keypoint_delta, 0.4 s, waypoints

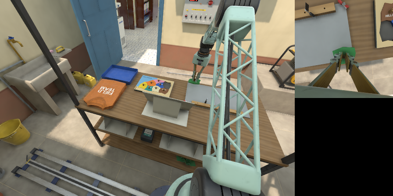R 451 719 967, 1 100 1, -81 1 59, 14. Base. Camera 826, 0 71 70, 100 0 0

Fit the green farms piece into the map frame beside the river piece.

R419496503491501516506501479
